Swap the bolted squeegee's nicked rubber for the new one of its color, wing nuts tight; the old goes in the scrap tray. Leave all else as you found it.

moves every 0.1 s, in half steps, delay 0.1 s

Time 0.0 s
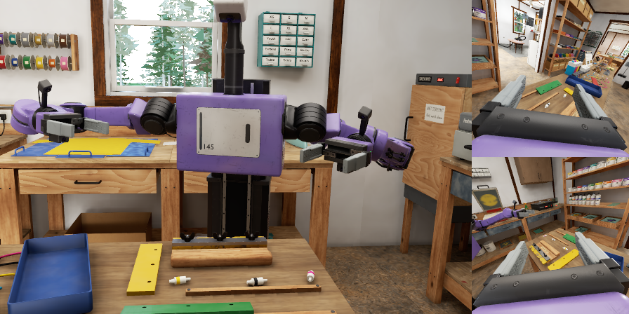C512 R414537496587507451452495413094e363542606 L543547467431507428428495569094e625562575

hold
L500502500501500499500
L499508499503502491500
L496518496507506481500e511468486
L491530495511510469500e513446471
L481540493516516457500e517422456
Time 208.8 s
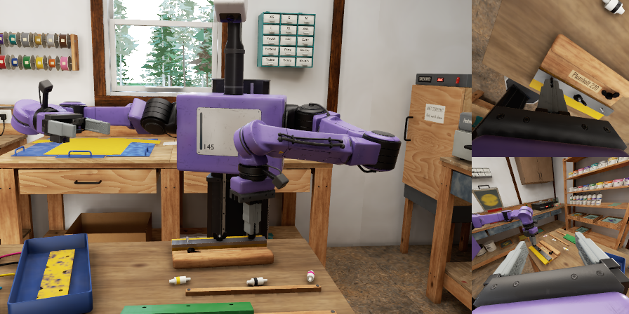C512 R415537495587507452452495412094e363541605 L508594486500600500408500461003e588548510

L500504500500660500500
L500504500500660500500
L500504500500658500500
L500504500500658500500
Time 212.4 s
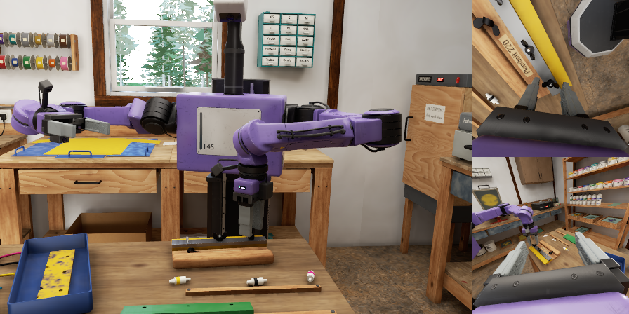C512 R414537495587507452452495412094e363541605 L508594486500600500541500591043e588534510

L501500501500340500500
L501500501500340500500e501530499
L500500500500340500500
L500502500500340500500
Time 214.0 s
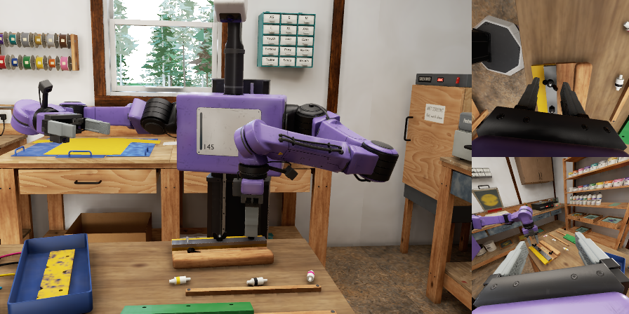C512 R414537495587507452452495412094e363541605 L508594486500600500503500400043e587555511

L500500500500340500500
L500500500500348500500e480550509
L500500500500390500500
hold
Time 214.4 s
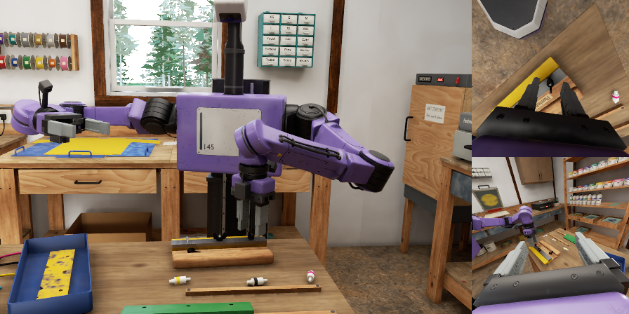C512 R414537495587507452452495412094e363541605 L508594486500600500578500438043e585562512

L500500500500476500500
hold
hold
hold
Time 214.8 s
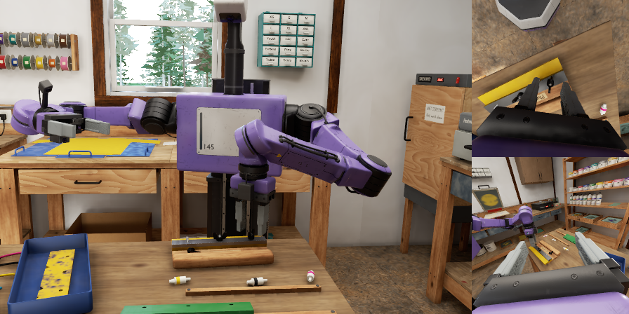C512 R414537495587507452452495412094e363541605 L508594486500600500588500453043e583565512

L500500500500508500460
L500500500500524500460
L500502500500564500477
L500504500500606500500
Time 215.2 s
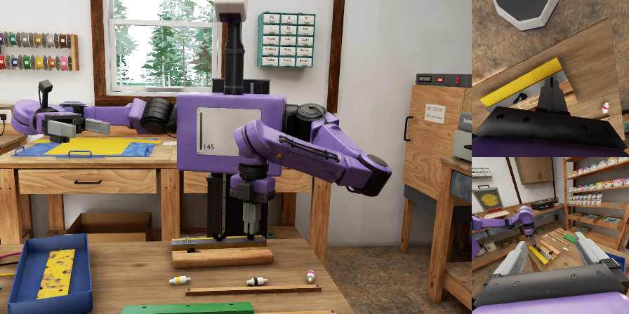C512 R414537495587507452452495412094e363541605 L508594486500600500584500446004e583565512

L500504500500636500500
L500506500500650500500
L500506500500654500500
L501506499500656500500
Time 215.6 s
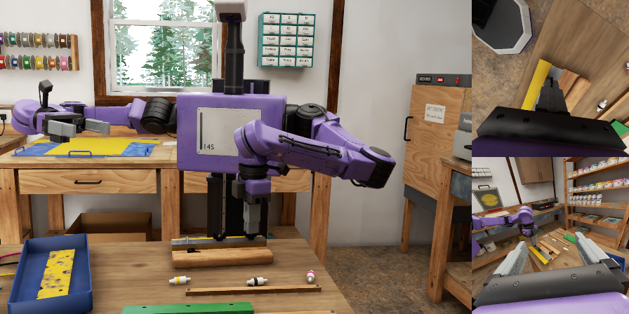C512 R415537495587507452452495412094e363541605 L508594486500600500527500404003e585560511

L501506499500658500500
L501506499500658500500
L501506499500658500500
L501506499500656500500e506466497
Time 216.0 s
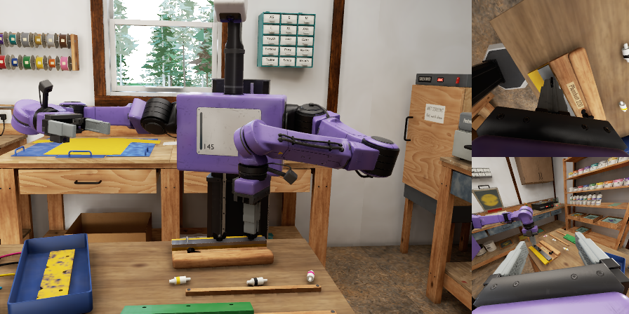C512 R415537495587507452452495412094e363541605 L508594486500600500443500418003e587553510

L501506499500656500500
L501506499500658500500
L501506499500658500500
L501506499500658500500e501472499
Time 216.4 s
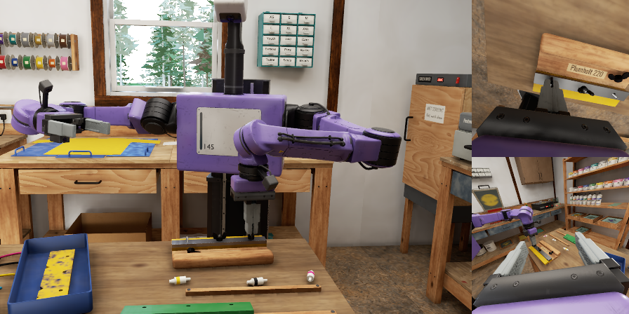C512 R414537495587507452452495412094e363541605 L508594486500600500400500492003e588546510

L500506500500658500500
L500506500500658500500
L500506500500658500500
L500506500500658500500e500476500
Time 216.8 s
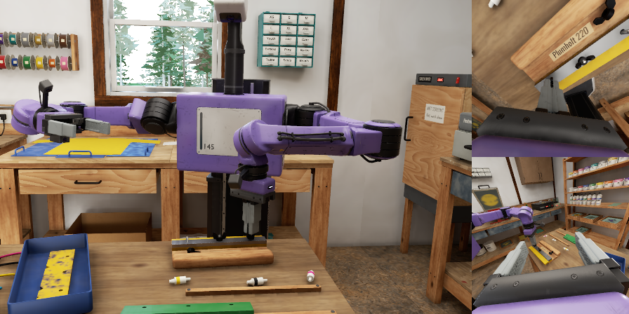C512 R415537495587507452452495412094e363541605 L508594486500600500430500572003e588541509

L500506500500658500500
L500506500500658500500
L500504500501656501500
L500502500501658501500
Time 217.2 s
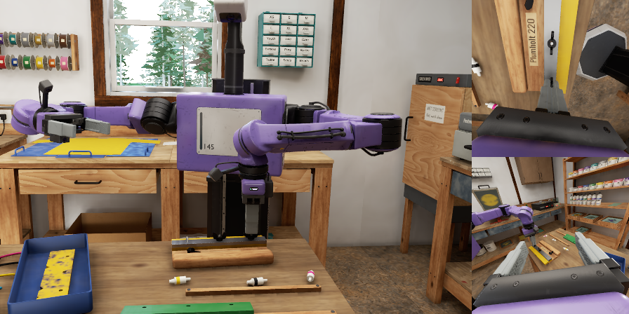C512 R415537495587507452452495412094e363541605 L508594486500600500511500599003e588537509

L500502500501658501500e499476501
L500500500500658500500
L500500500500658500500
L500500500501648501500e499482501
